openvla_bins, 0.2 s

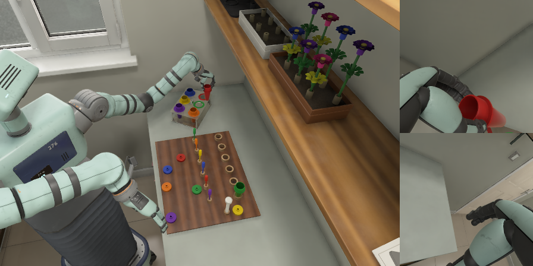R -139 240 772, -1 67 74, 83 41 -37, 81, tips 13 -10 103, 18 89 104, 3 90 105. L 41 -239 1426, -1 68 73, -87 35 -34, 31, tips 13 -15 104, 18 -59 105, 3 -59 106. Base. Camera 1096, 1 -67 -74

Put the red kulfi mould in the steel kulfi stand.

128 128 128 128 128 128 255 128 128 128 128 128 128 128 128 128 120 105 153 128 118 117 52 128 128 128 128 128 128 128 128 128 128 128 128
